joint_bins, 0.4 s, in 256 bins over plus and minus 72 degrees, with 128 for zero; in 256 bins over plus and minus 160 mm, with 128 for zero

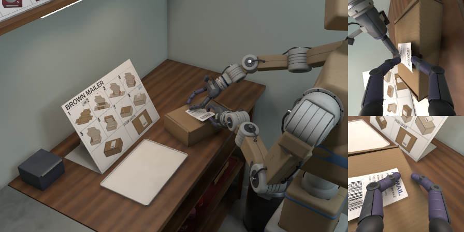R joints 54 15 -56 47 -33 -2 125, 616 -80 94, 55 62 -56, 78 -62 9, 22, tips 0 -20 146, 0 19 146. L joints 14 -5 -43 87 10 -40 12, 496 -45 110, 76 -45 -47, -47 12 -88, 20, tips 0 19 146, 0 -18 146. Torso joints 606. Base. Camera -175 1111 1058, 48 -65 -58, -80 -60 0

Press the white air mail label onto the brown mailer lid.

127 131 130 136 126 123 132 45 128 128 128 128 128 128 116 138 122 145 137 136 122 42 128 128 128 128 128 128 128 128 128 128
